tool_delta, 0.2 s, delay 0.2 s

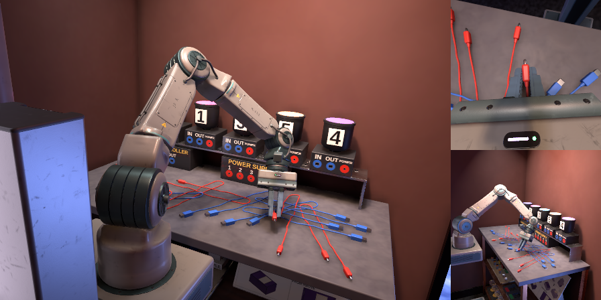R 167 444 823, -6 82 -57, -99 0 10, 12. Base. Camera 502, 2 30 95, 100 -6 0

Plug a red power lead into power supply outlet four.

R477508467532500454488 B500500500
